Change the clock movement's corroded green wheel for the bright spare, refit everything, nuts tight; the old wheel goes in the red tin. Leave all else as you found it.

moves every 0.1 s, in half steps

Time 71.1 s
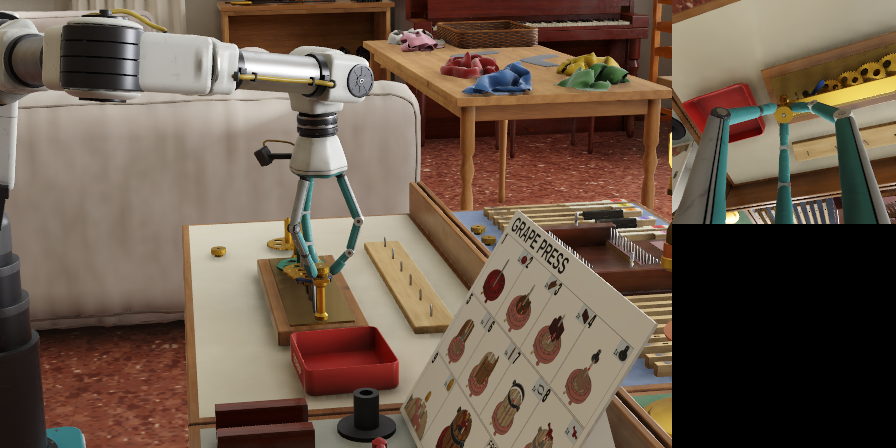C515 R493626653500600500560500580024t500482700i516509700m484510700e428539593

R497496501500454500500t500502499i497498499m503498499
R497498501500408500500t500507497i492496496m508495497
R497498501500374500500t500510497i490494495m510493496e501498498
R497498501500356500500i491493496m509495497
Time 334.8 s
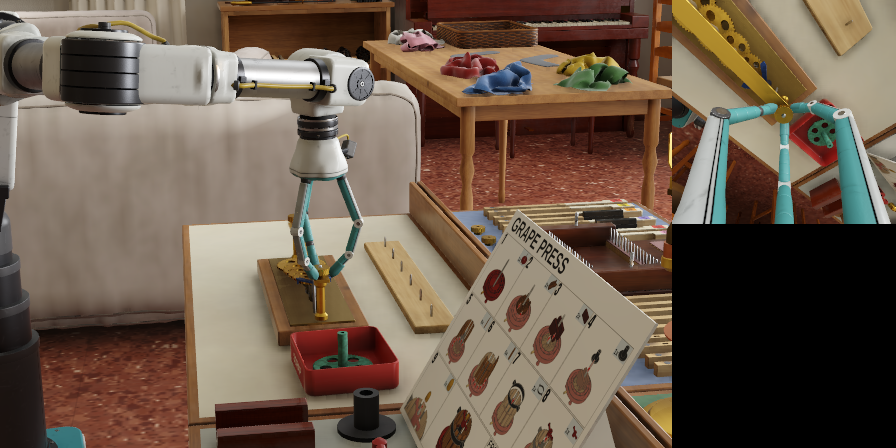C515 R493627653500600500535500406022t500483699i515509700m485509699e428542593

R497496501498644499500m508491497
R497496501498642499500
R499496504500642500500
R499496504500644500500e502498501
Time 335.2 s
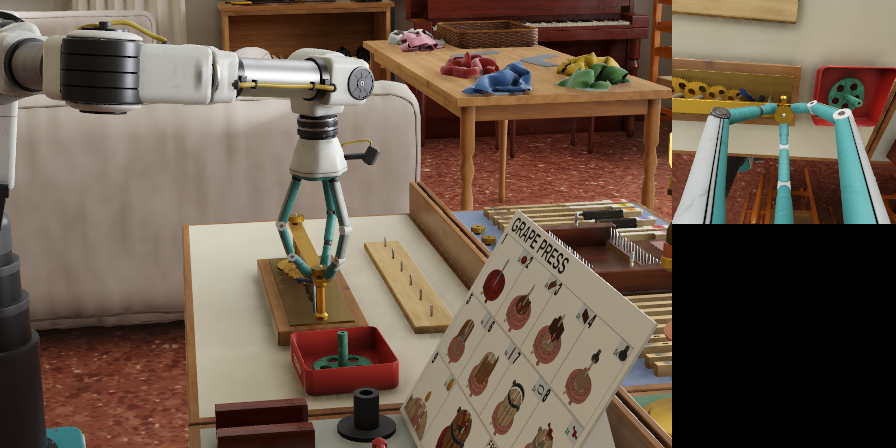C515 R493627653500600500460500408022t500483699i515509700m485509699e428542593

R499496502500644500500
R499496504500644500500t500509498i488493496m510490496
R499496504500644500500t500510497i487492495m512489495
R499496502500636500500t500511497i486491495m513488495e502498501
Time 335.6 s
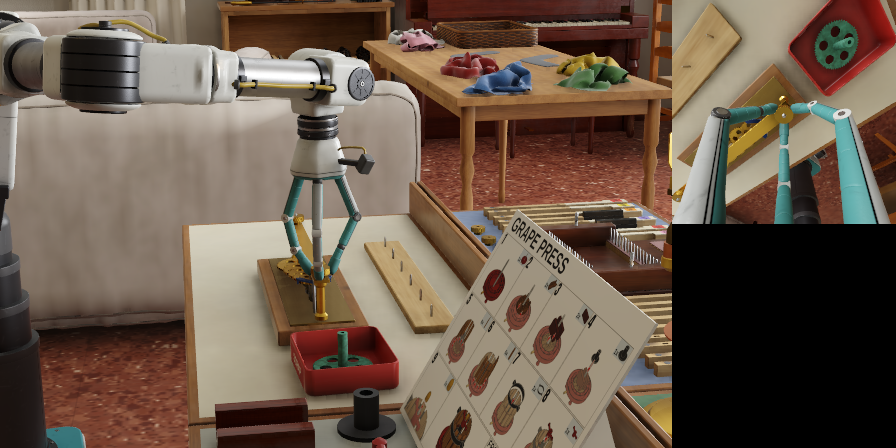C515 R493627653500600500407500463022t500483699i515509700m485509699e428542593

R499496502500600500500m513488494
R499496502498558499500
hold
hold
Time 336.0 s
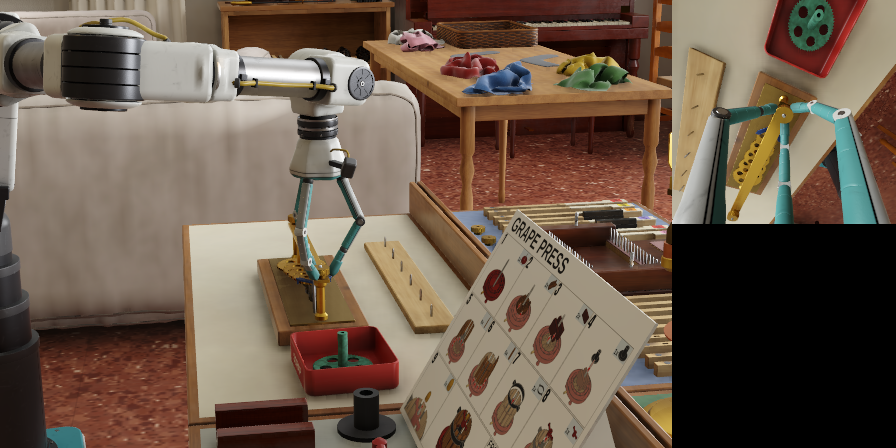C515 R493627653500600500400500495022t500483699i515509700m486510699e428541593

Ri484492495m511487495
hold
Rt500508498i488494496m508490496
Rt500503499i496498499m503497499
Rt500499500i501500500m500501500
Rt500499500i501500500m499500500
Rt500498500i501501500m498500500
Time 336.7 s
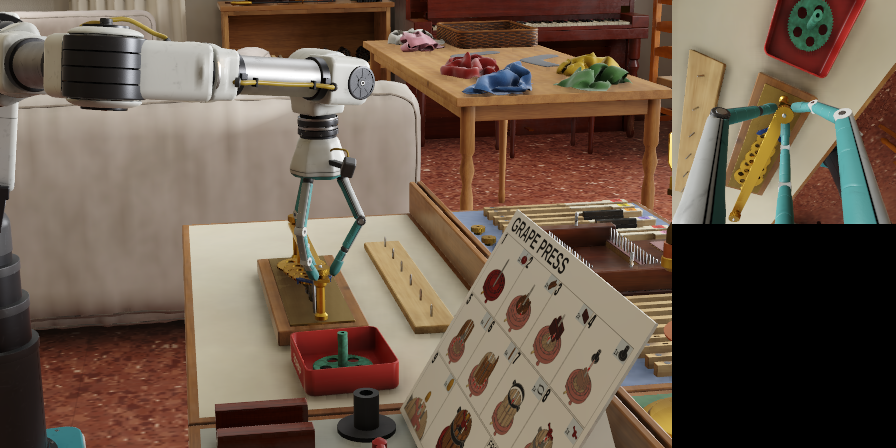C515 R493627653500600500400500496025t500482699i517510700m485511700e428541593

Rt500497500i502501500m498500500
Rt500497500i503501500m497501500
Rt500498500
Rt500499500
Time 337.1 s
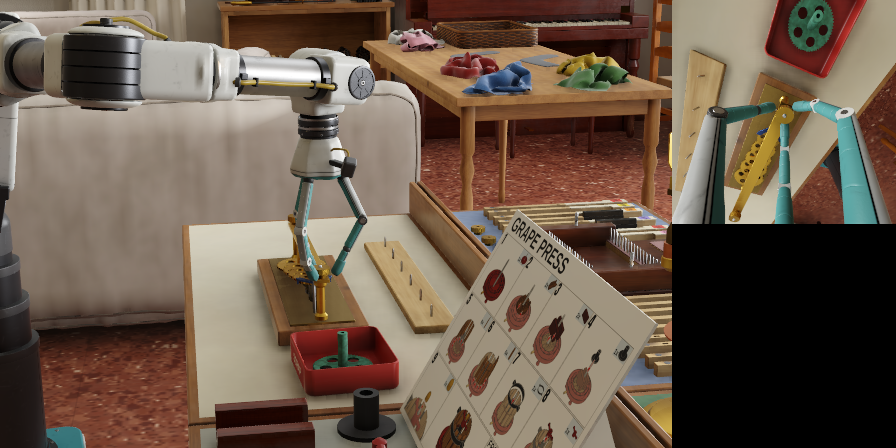C515 R493627653500600500400500496032t500478699i520511700m481512700e428541593

Rt500499500i500501499m499500500
Rm499499500
hold
R497498501500498500500t500503500i497498500m503498500
Rt500505500i496497500m505497500
Rt500505500i496497500m505497500
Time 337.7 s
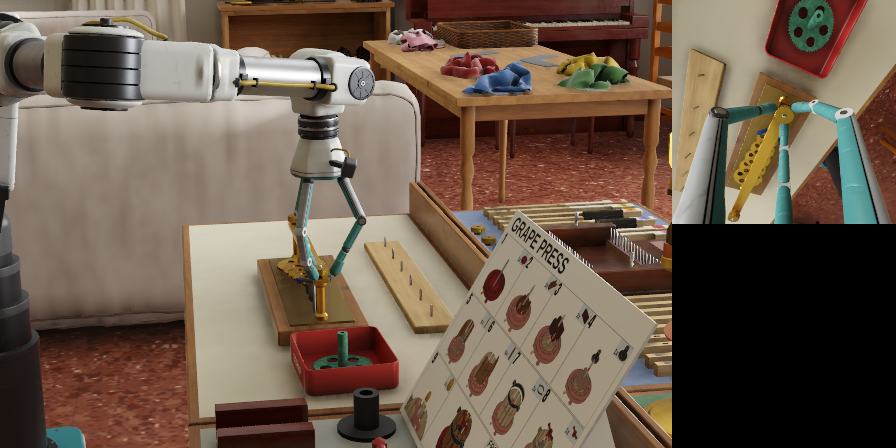C515 R493627653500600500400500495026t500482699i517510700m483510700e428541593

R497496501t500505500i496497500m501499500
Rt500501500i500500499
Rt500507498i491495497m511494496
Rt500512496i484490494m519489493
Rt500513495i482489493m519489492
Ri483490494m518489493
Ri484490494
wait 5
R497494501
hold
hold
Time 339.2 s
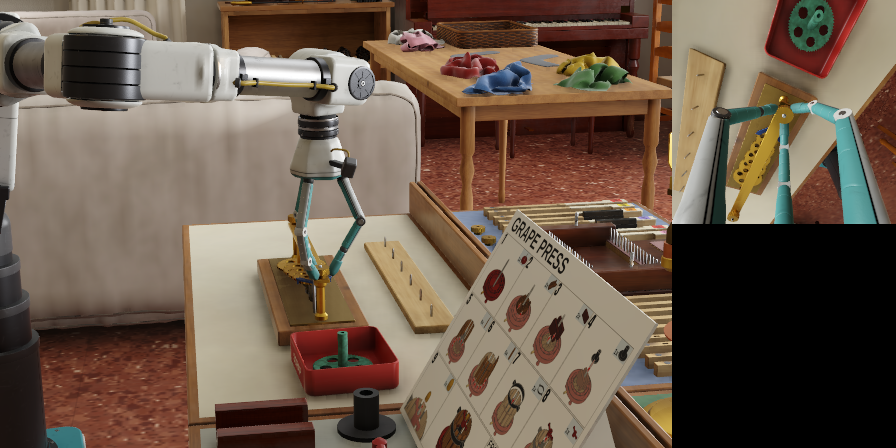C515 R493627653500600500400500495022t500484699i515509699m485509700e428541593

R497494501501530498500
R497494501501560498500
R497494501500586500500
R497494501500592500500i483492494m515486493
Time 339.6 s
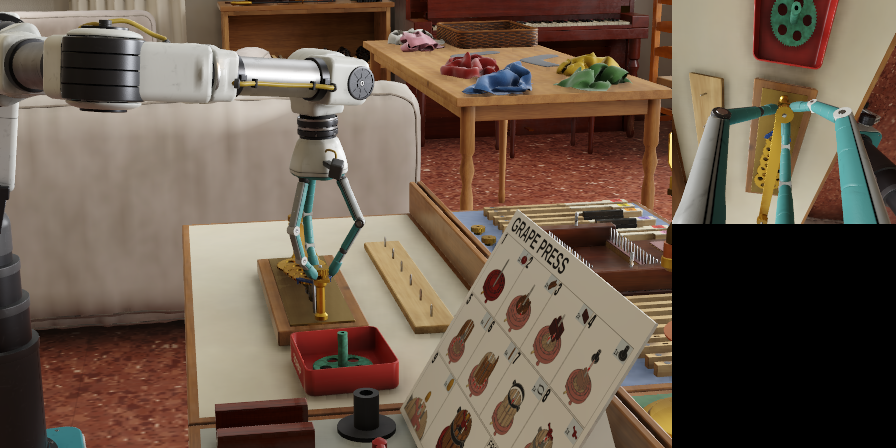C515 R493627653500600500403500525022t500484699i516507699m487511699e428542593

R497494501500572500500t500515495i479492492m516484492
Rt500516494i476491491m518482491
Rt500518493i473491489m521480489
Ri472491489m521483490
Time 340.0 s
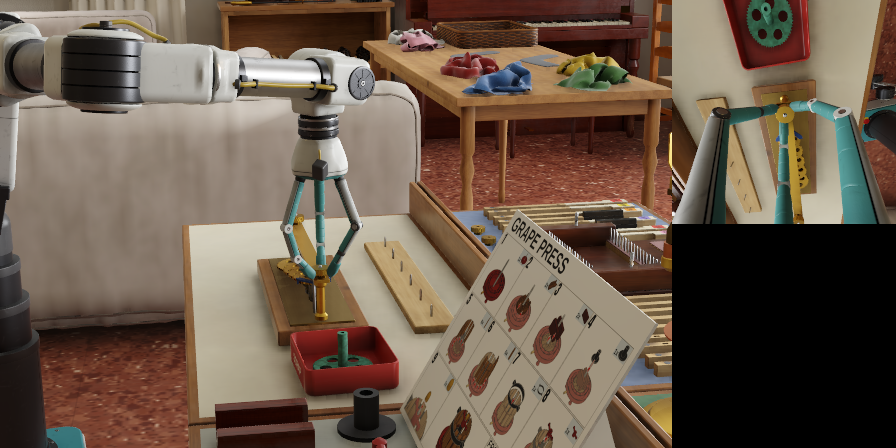C515 R493627653500600500412500548020t500484698i517507699m486508699e428542593

hold
Rt500517494i472492489
R496496500500506500500
R496496500500538500500e500494500
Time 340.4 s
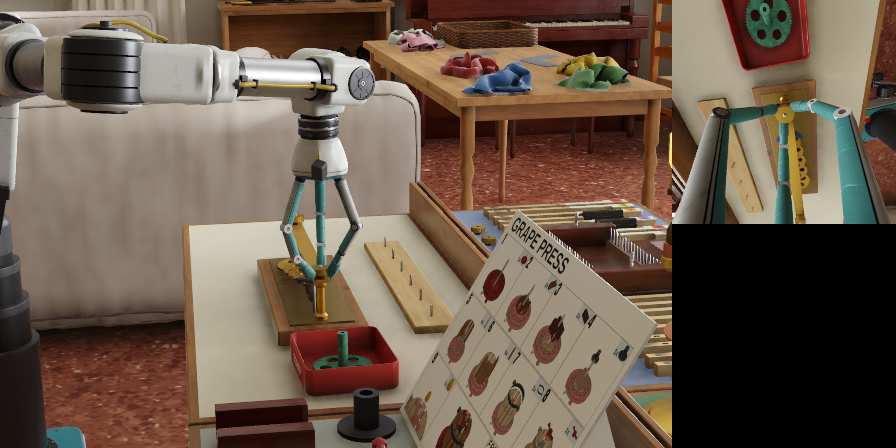C515 R493627653500600500413500550020t500485698i517507699m486508699e428542593

R496494500500570500500
R496494500500568500500
R496494500500546500500i471493489m521485490
hold
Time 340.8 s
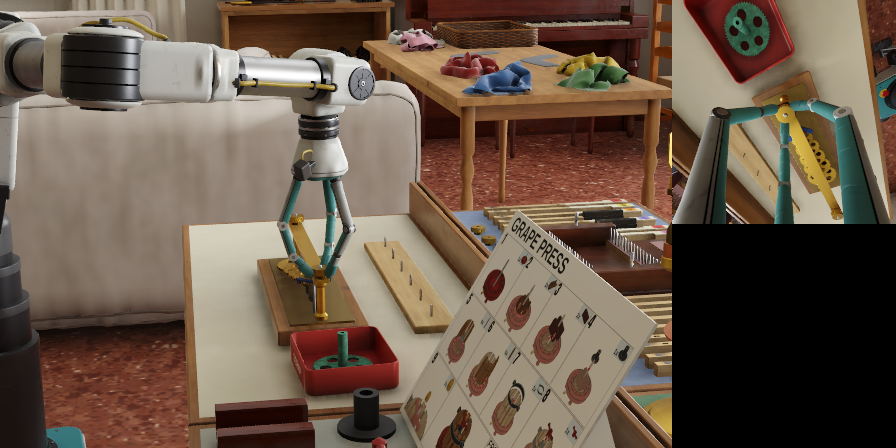C515 R493627653500600500433500574020t500485698i518506699m487509699e428541593

Ri470495489m520483490
R495496502
hold
Rt500513496i478493493m515487494
Rt500504499i492499498m505495498
Rt500499500i500501500m499500500
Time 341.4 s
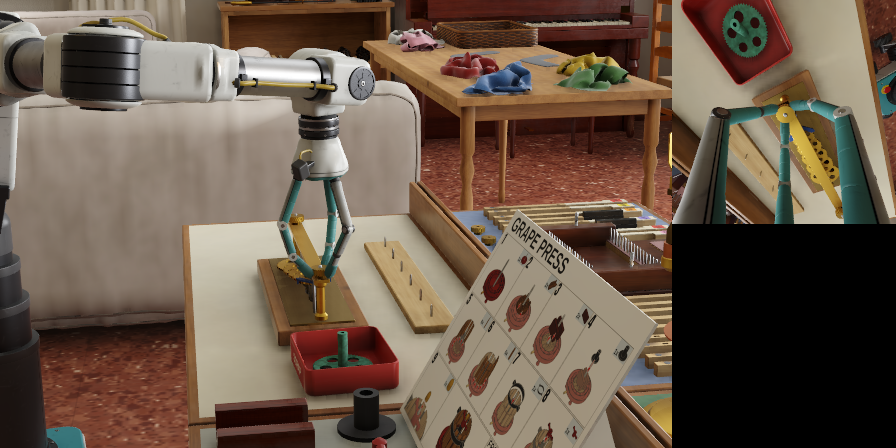C515 R493627653500600500434500575021t500484699i518506700m487509699e428541593

Rt500499500i500501500m499501500
Rt500499500i501502500m498501500
Rt500499500i502502500
Rt500498500m498501500
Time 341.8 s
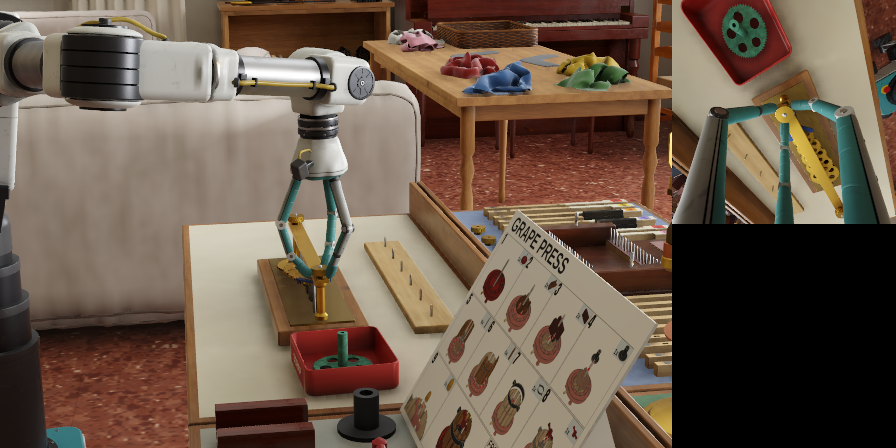C515 R493627653500600500434500575027t500481699i520508700m484511699e428541593

Rt500498499
hold
Rt500499500i500501500m498501500
Rt500499501i499502500m498500500
R497496501498498499500t500499501i499502500m498500500
R496496500498496499500t500500501i496500500m502498500
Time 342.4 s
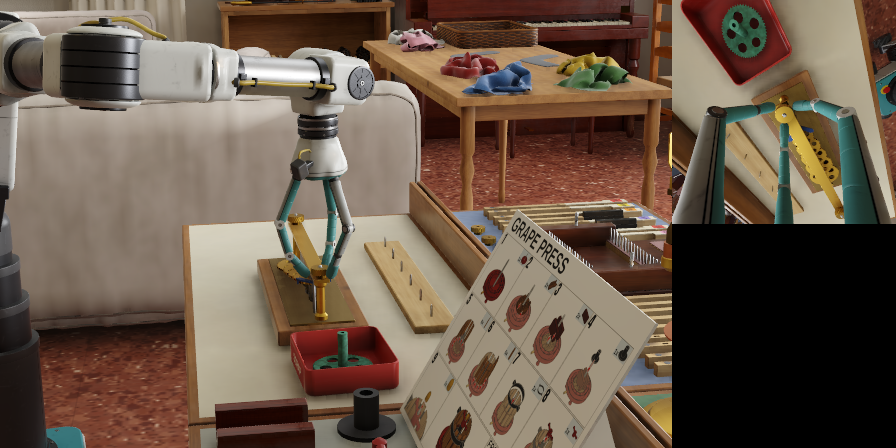C515 R493627653500600500434500575032t500478699i520510700m481512699e428541593

Rt500504501i494498500m504497500
R496496500500498500500
Rt500506500i495497500m504497500
Rt500505498i495497498m505497498
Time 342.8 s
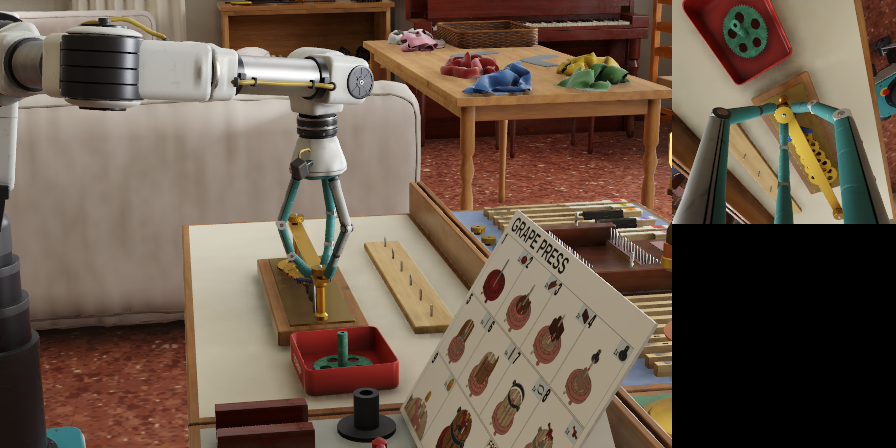C515 R493627653500600500433500574024t500482700i515509700m484509700e428541593

Rt500511496i486492495m514492495
Rt500518493i477487490m522487490
Rt500520493i475486489m525486489
Rt500519493
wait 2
R499496504500530500500
R499496504500562500500
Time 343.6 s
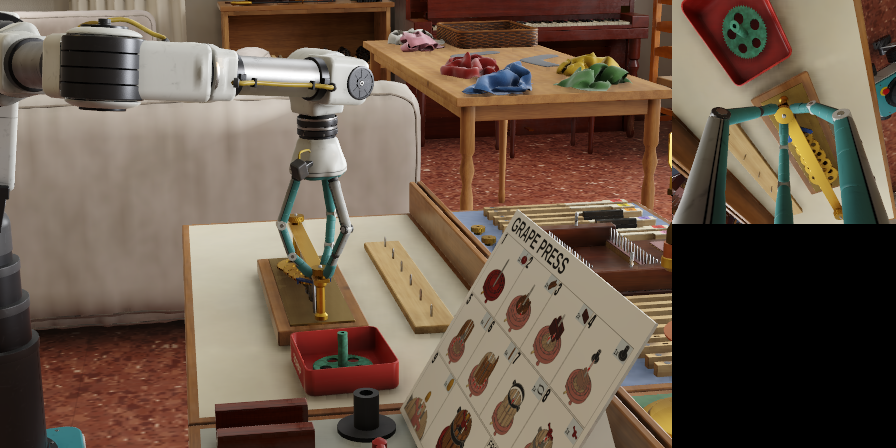C515 R493627652500600500435500576021t500484699i514508699m485509699e428541593

R499496504500588500500
R497496503500592500500t500512496i481493493m516489493
R497496503500570500500i479497493m514486494
Rt500514496i475498492m514483493
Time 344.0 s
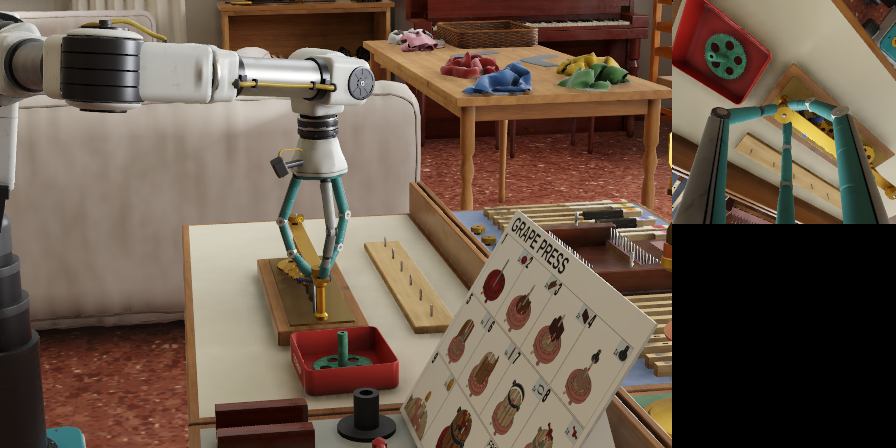C515 R493627653500600500475500597021t500484699i517503699m489513699e428542593

Rt500516495i472499491m515479492
Rt500518494i469499489m517476490
Ri469500489m516475490
R497496503500502500500i469502489m516474490
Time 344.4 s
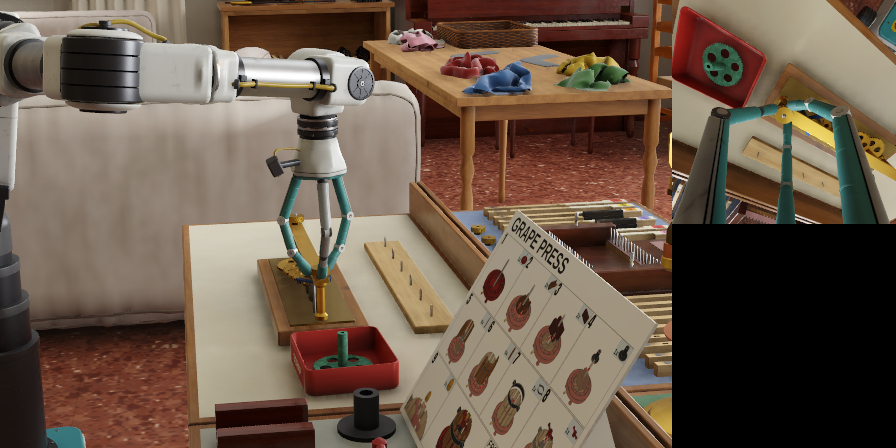C515 R493627653500600500482500598020t500484699i516502699m489513699e428542593

Rm515473490
Ri468503490
Rt500513496i479496493m515485493
Rt500505499i492501498m504493498
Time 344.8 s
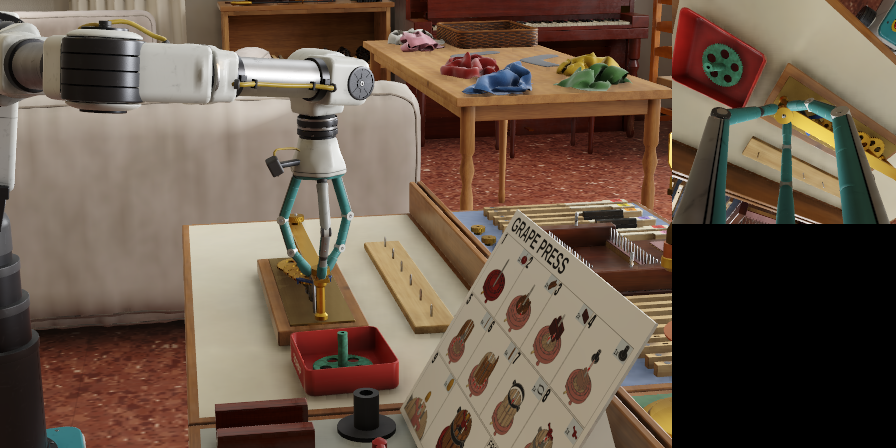C515 R493627653500600500482500598020t500484699i516502699m488513699e428542593

Rt500499500i501500500m500501500
Rt500499500i501501500m499500500
R499496502t500499500i501502500m498500500
Rt500499500i501502500m497501500
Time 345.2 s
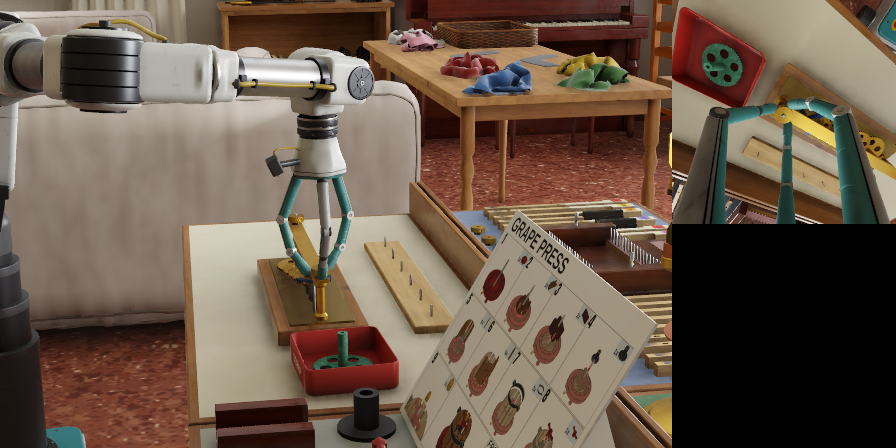C515 R493627653500600500482500598025t500481699i519502699m487514699e428542593

Rt500495500i505506500m494502500
Rt500493500i505509500m494500500
Rt500496500i503507500m495498500
Ri500504500m497498500
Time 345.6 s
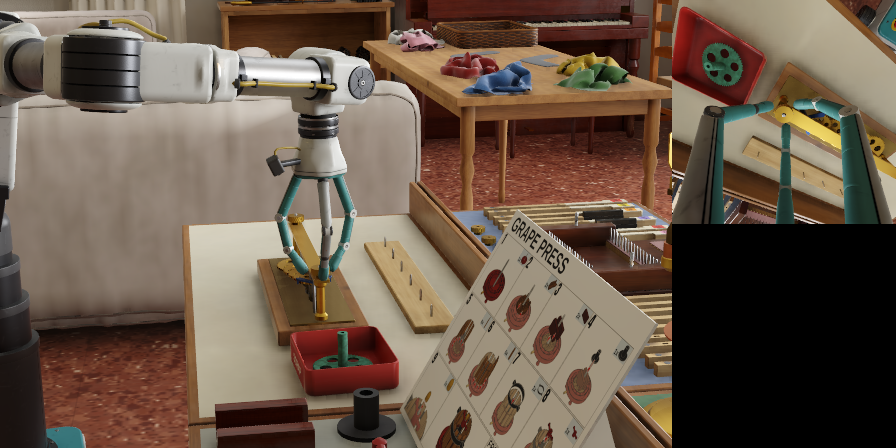C515 R493627653499600500483500598038t500475699i523511699m480514699e428542593

hold
Ri499501500m499499500
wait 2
R497486501
R496472500t500496500i502502500m497502500e498490499
R495446502t500491500i507504500m492505500
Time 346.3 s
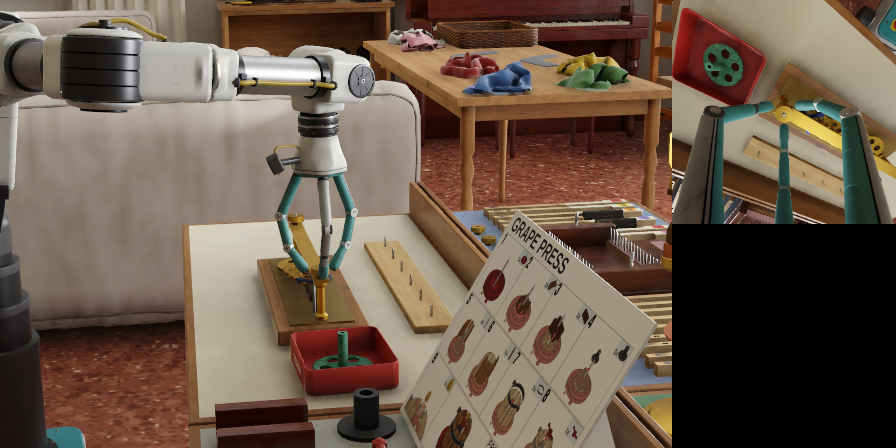C515 R493625653499600500483500598039t500474699i523513699m478513699e428542593

R489420506t500486500i512507500m488507500
R473398513t500484500i514508500m486508500
R458384520t500484500i515508500m485508500
R448388525t500489500i510506500
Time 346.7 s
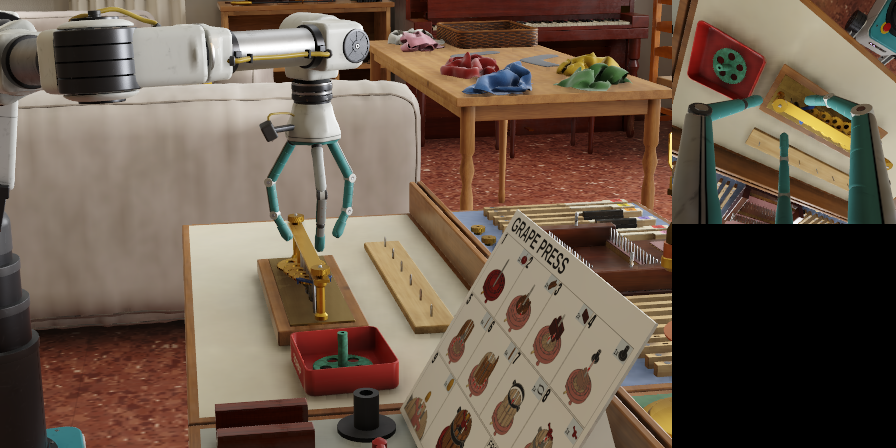C515 R490612654500600500483500598078t500454699i539523699m461523699e426539592

R446402524
R454426519
R466448515
R477466510
